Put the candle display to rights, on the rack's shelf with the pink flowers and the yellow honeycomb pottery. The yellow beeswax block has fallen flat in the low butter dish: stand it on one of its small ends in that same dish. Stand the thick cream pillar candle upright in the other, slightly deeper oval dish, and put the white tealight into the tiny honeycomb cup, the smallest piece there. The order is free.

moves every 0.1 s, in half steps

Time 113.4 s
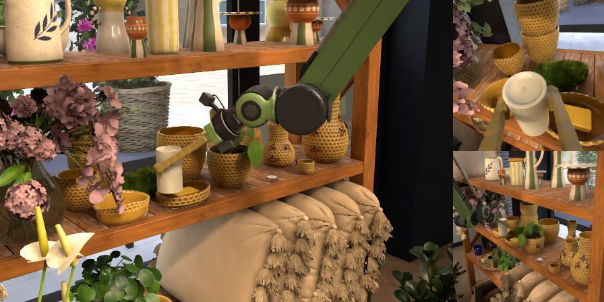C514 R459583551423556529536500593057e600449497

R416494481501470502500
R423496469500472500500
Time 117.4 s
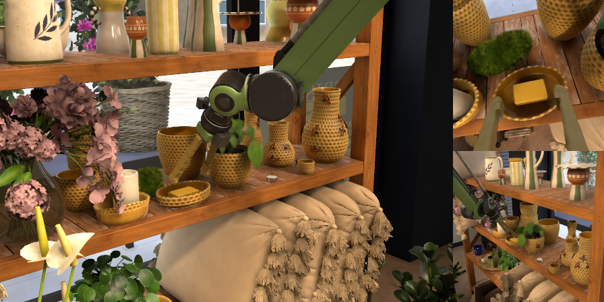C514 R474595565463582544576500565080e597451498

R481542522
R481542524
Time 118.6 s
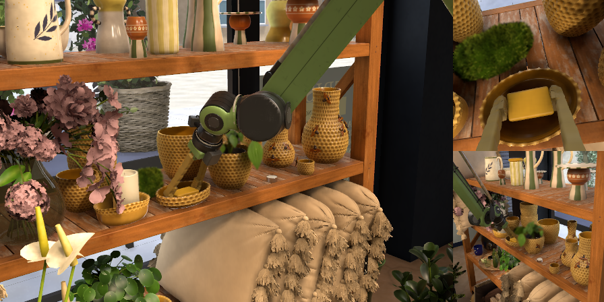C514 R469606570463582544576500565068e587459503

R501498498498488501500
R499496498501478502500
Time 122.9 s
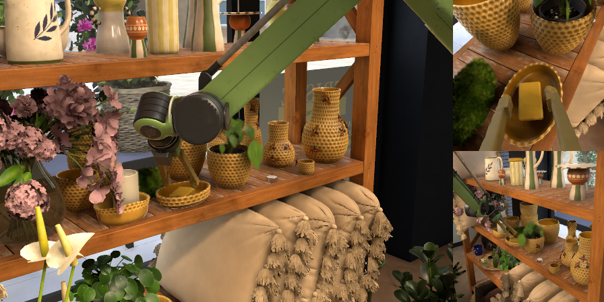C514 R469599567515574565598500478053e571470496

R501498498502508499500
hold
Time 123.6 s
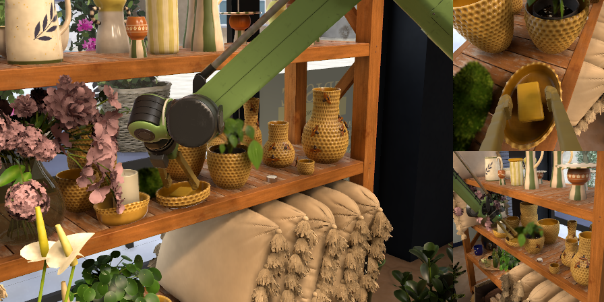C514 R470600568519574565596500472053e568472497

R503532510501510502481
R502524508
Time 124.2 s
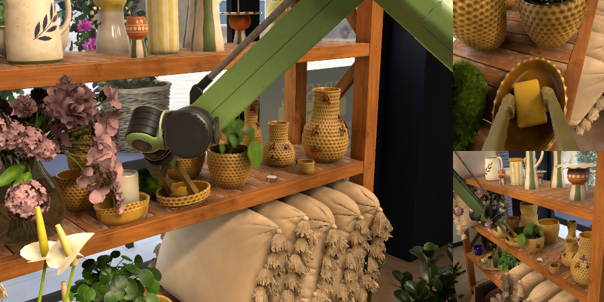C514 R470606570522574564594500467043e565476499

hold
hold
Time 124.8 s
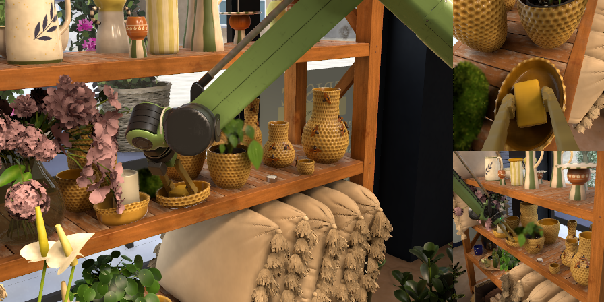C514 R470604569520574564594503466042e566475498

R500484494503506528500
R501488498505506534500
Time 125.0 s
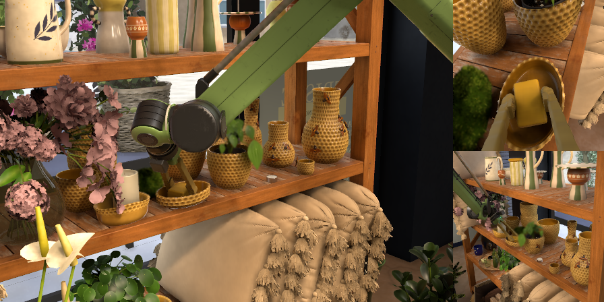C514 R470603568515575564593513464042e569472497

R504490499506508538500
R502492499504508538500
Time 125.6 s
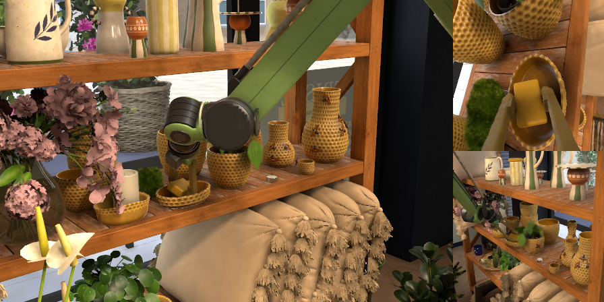C514 R470601569490574567577549458042e578463496

R502492499491508536500
R504492499489508536500
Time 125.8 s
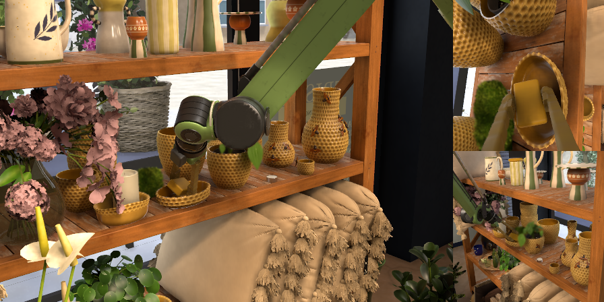C514 R470601569484574566571555455042e581461497

R502492499487508537500
R501492498487506537500
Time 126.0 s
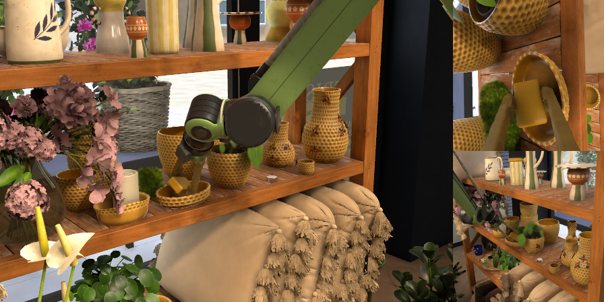C514 R470600569474574562559563450042e584459497

R502492499486506535500
R504492499486508533500
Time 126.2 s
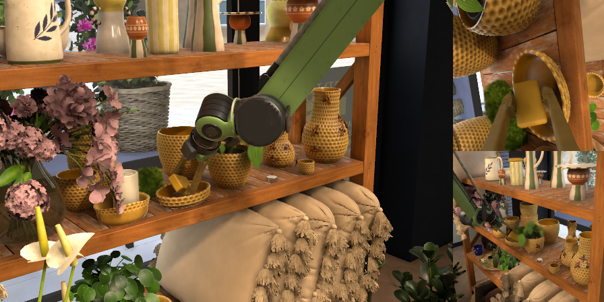C514 R470600569466573560549568445042e587457498

R504492499482508532500
R501492498479506530500
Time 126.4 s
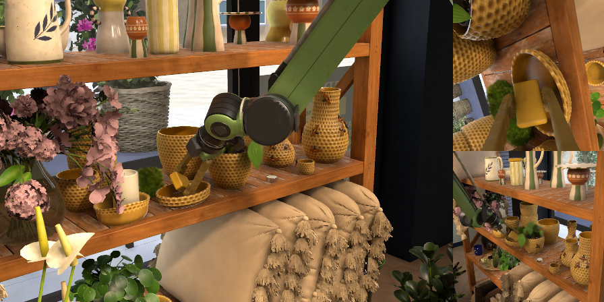C514 R471599569460572556540569440042e589456499

R502492499477506529500
R501492498474506528500
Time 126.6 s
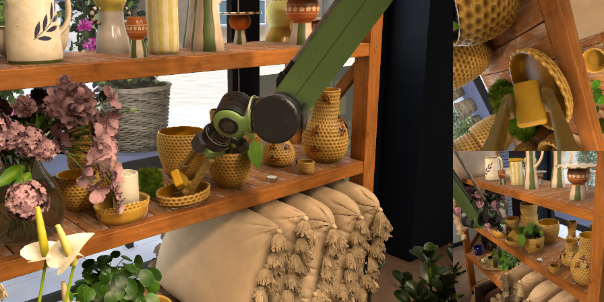C514 R471599569455572552533568435042e591455500

R504494499472506526500
R502494499472506526500
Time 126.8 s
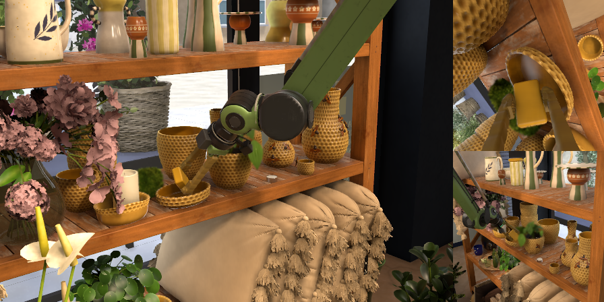C514 R471598569447572545523563426042e593454502

R502492499472506526500
R502490499471506524500
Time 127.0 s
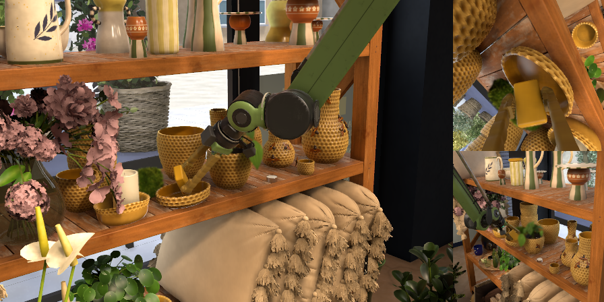C514 R471598569443571541517559421042e595453503

R504492499470506520500
R503492497467506517500
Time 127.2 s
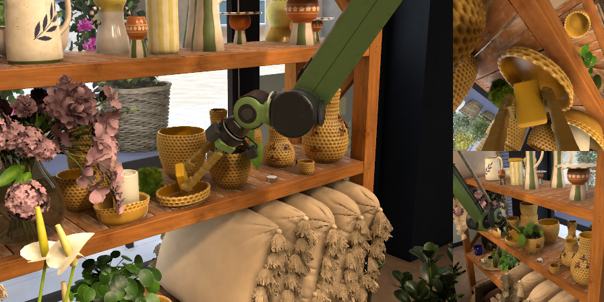C514 R471597569437570533510549413042e597453505

R502492499466506513500
R502492499464506512500
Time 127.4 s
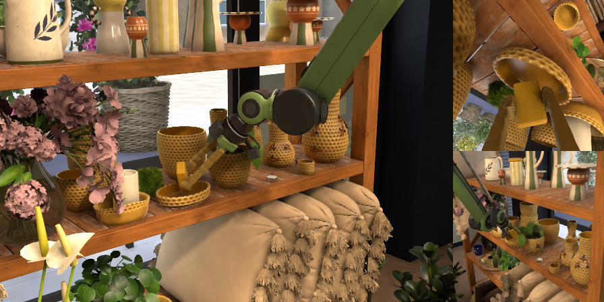C514 R471597569434571526505538408042e598452507

R502494499464506512500
R504492499464504512500
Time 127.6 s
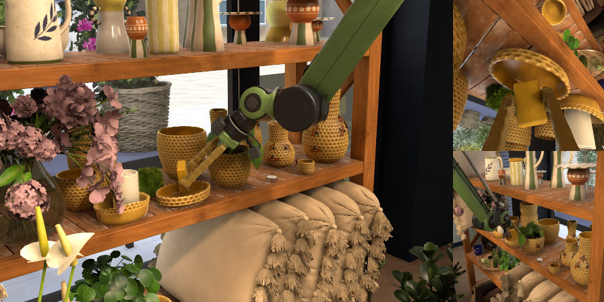C514 R471596569432571520503529404042e599452509

R502492499466504511500
R502492499468504511500
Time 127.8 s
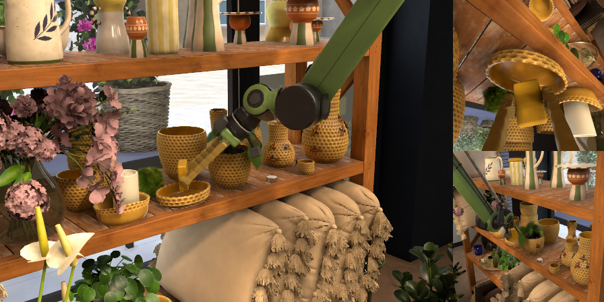C514 R471596569429570510500513401042e600453511

R501494498475504509500
R503494497483502505500
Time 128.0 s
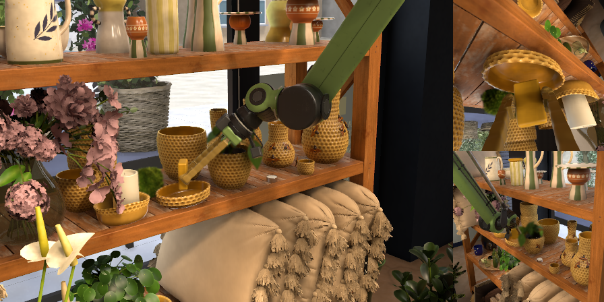C514 R471596569427568505498505400042e600453513

hold
hold
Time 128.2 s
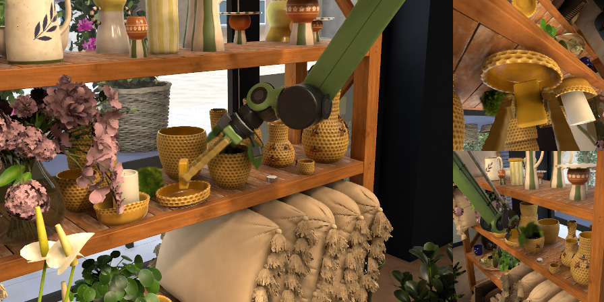C514 R472595569426568502497500400042e600454514

hold
R499504498
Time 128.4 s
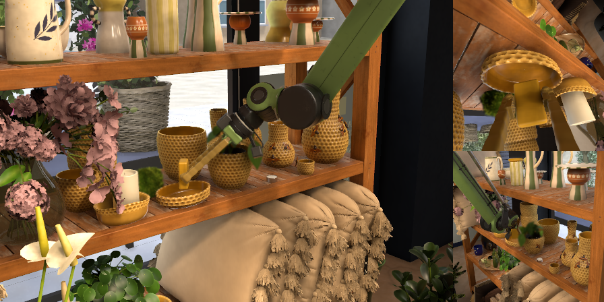C514 R472595569426568502497500400042e600454514

R499512498
R499522498
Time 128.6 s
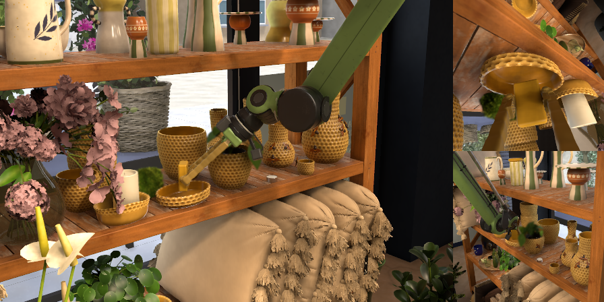C514 R471597569426567502497500400042e599454515

R499526498500502500500
R499526498
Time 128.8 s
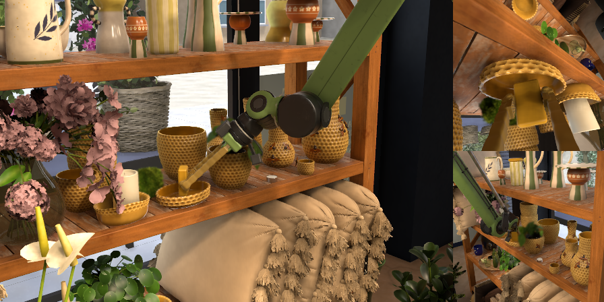C514 R471600569426567502497500400042e597456516

R501520498500500500514
R501512498
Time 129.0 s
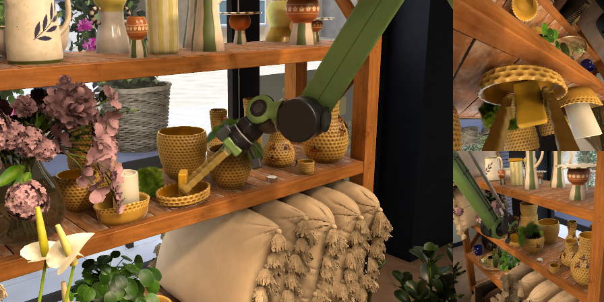C514 R471603569426567502497500400043e595457517

R499506498
hold
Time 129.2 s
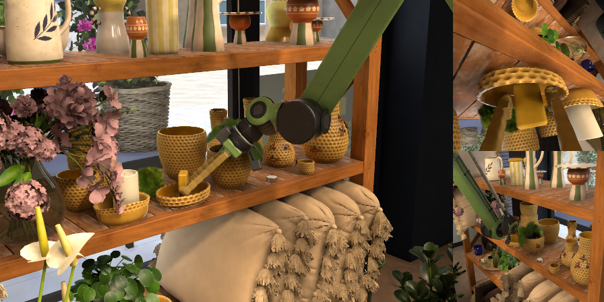C514 R471603569426567502497500400053e595458517

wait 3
R502498499
hold
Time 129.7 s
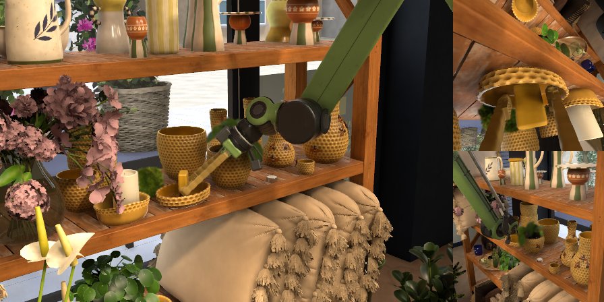C514 R471603569426567502497500400056e595458517

hold
hold
R506490498
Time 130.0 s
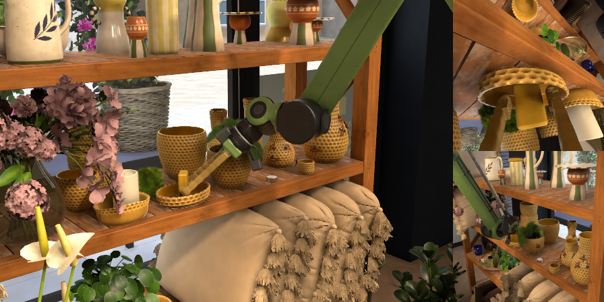C514 R471603569426567502497500400056e595458517

R512478497
R520462497
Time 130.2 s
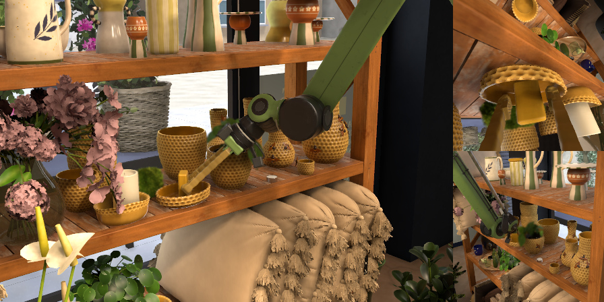C514 R473601569426567502497500400056e596457516

R526452497500502500493
R543448497500504500500
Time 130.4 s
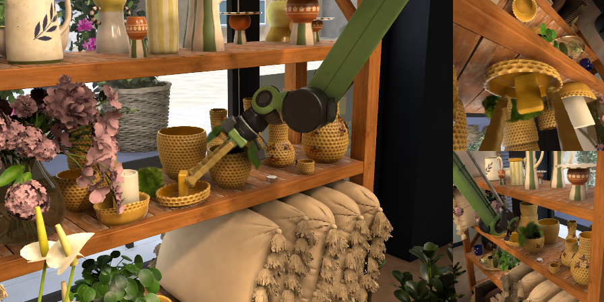C514 R475596568426568503496500400056e600454514

R558450493500508500500
R574460491500512500500
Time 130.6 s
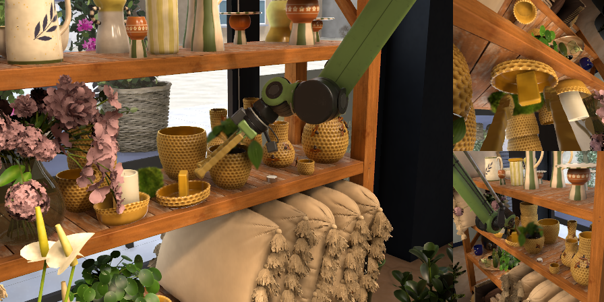C514 R480592568427568504494500400049e607449511

R586472488500516500500
R597482485499520498500
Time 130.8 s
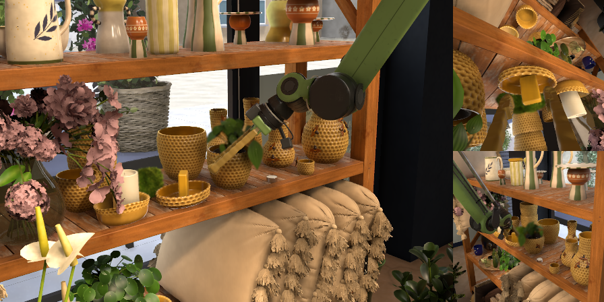C514 R492589567427568509487500401049e613446507

R603490483499524498500
R603494489499526498500
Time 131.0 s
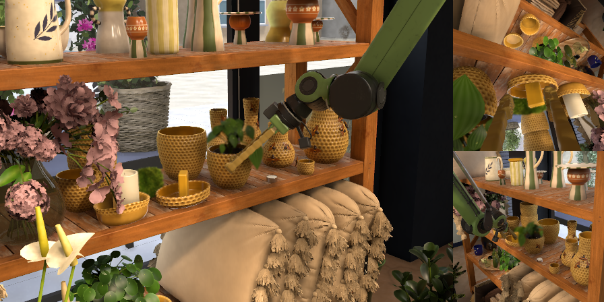C514 R502588565429568516478499402049e620442503

R602498502499526496500
R597500522499524496500
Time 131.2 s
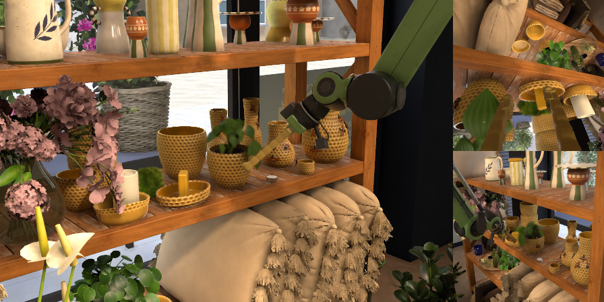C514 R513588566431569522469499405049e626440500

R589504540499524496500
R576506561499524496500
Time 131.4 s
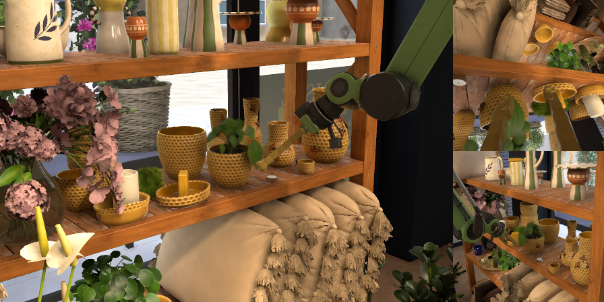C514 R520588569433570526463499407049e629439499

R566508576501526496500
R553510591501526496500
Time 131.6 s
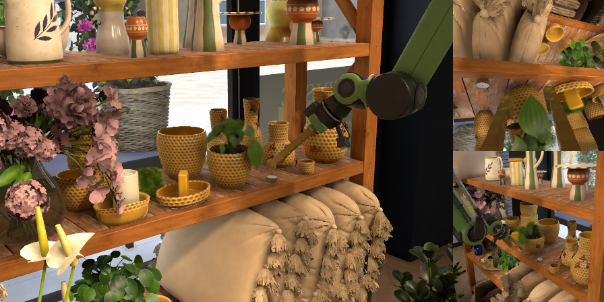C514 R528590579437570533453499412049e631439500

R542510596499524496500
R533508593499522498500
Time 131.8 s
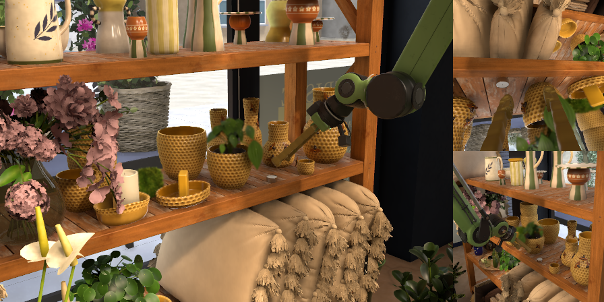C514 R532591589440571537446499416049e630439503

R523506581501520498500
R515504558501516498500
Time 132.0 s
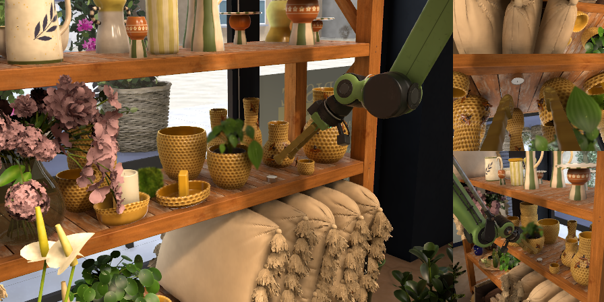C514 R535592597443572541441499419049e629441506

R510500537501510498500
R505498517
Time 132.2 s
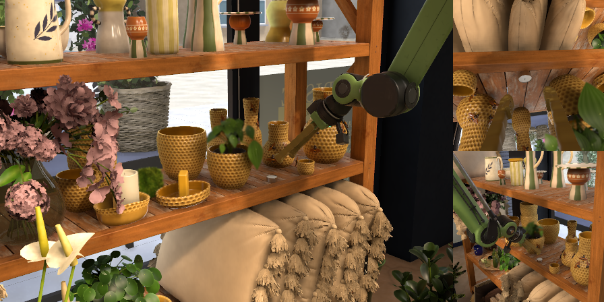C514 R535592599445572542439500421049e629441508

hold
hold
hold
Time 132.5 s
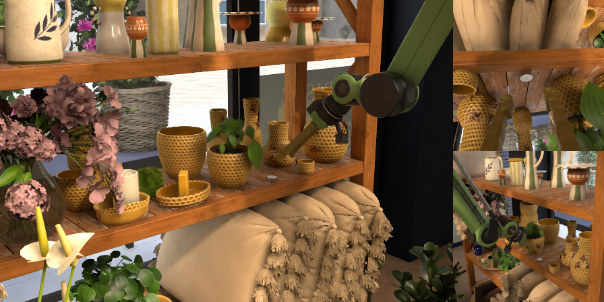C514 R535592600445572543439500421049e628441508

R497504503
R492514508500502500500
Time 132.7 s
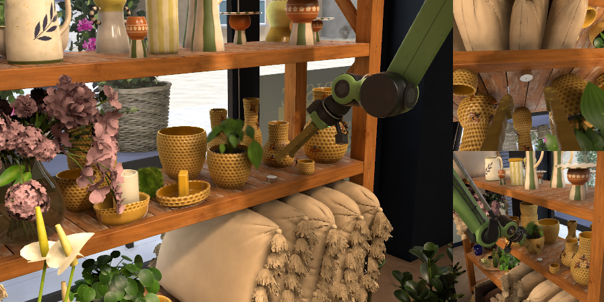C514 R535592600445572543439500421049e628441509

R485526514
R479536516
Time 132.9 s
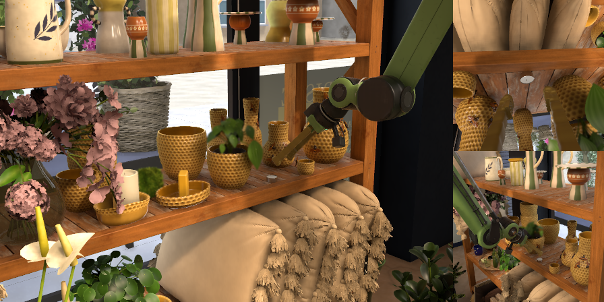C514 R534595602446572543438500422049e625443512

R474542519
R475544521
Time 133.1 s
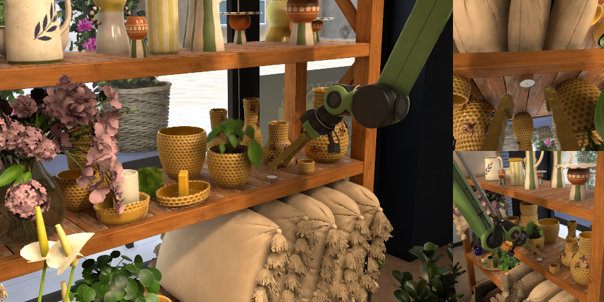C514 R532599603445572543438500422049e620446516

R478536518
R485528512500500500476
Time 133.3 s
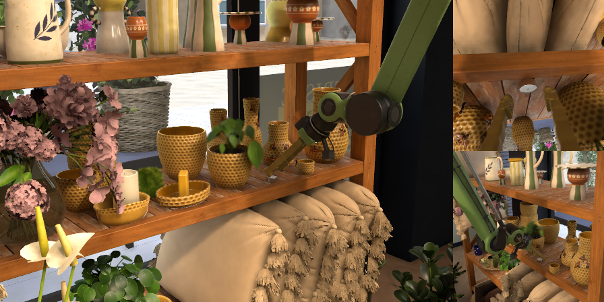C514 R529603606445572543438500422049e616449521

R491516506
R497508503
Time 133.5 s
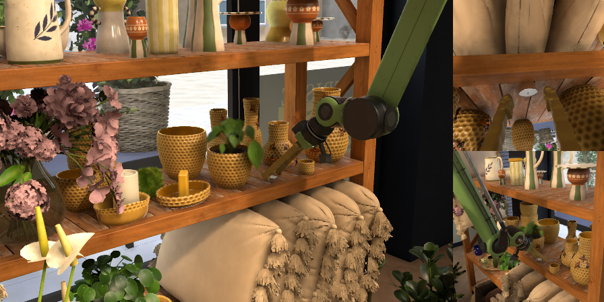C514 R527607607445572543438500422048e614451523

hold
R499500498
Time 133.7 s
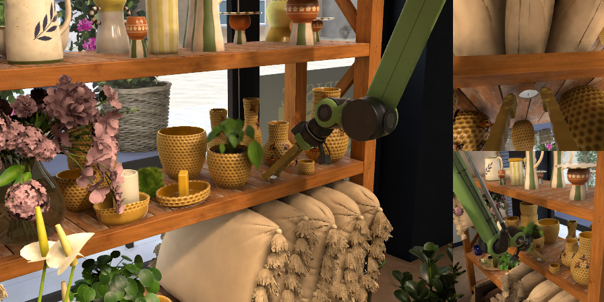C514 R527607607445572543438500422033e613451523

hold
hold
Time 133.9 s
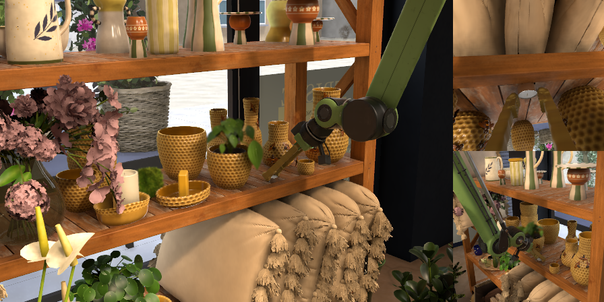C514 R527607607445572543438500422029e613451523

hold
hold
R505490503500502500500
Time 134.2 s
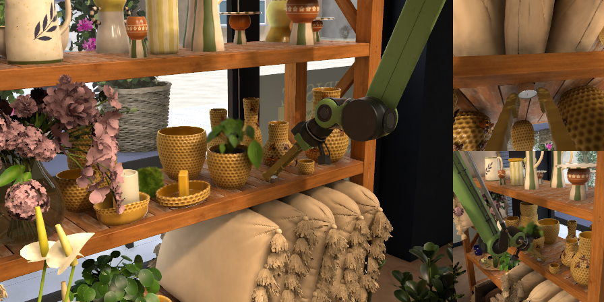C514 R527607607446572543438500422029e613451523

R512480507500506500500
R527466516500510500500
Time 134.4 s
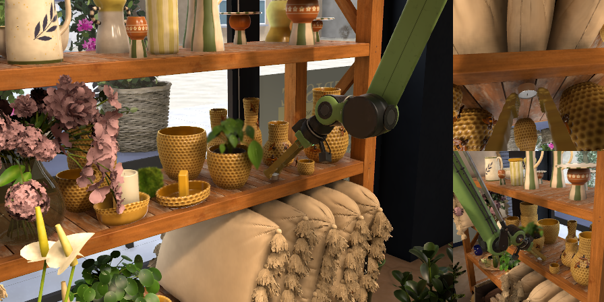C514 R528606608446572544437500423029e615450522

R542456526500514500500
R555450535500516500500
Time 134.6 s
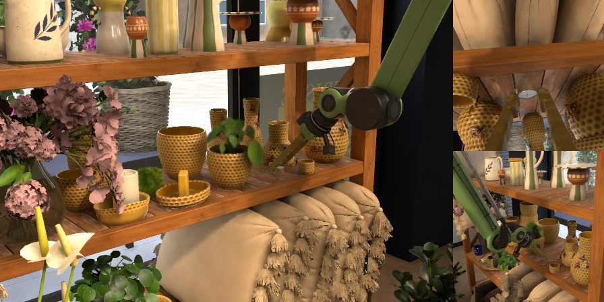C514 R533600611449572547432500427029e619448520

R560452540501516502500
R549464535502512501500
